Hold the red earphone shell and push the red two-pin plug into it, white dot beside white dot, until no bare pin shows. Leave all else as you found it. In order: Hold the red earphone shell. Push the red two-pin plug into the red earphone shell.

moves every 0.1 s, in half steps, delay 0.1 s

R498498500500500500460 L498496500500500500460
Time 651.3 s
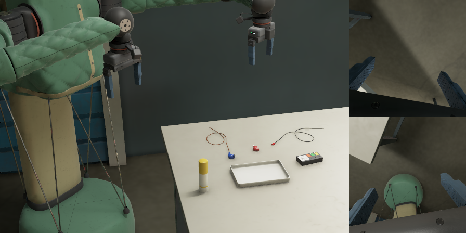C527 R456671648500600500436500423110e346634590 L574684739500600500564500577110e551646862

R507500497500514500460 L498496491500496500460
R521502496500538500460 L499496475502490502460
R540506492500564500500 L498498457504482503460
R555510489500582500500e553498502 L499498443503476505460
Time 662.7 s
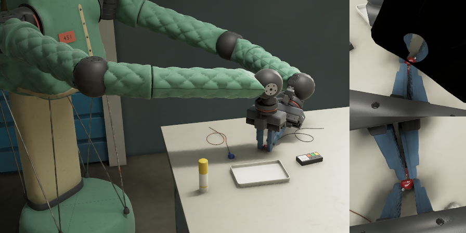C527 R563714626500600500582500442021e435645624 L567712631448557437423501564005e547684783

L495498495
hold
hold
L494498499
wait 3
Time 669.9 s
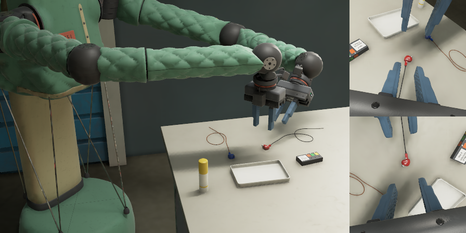C527 R561694623500600500581500442038e433634622 L575697639448558437423501564025e550677789

hold
hold
hold
hold
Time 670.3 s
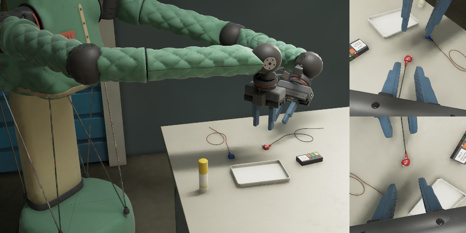C527 R561694623500600500581500442038e433634622 L575697639448557437423501564025e550677789

done
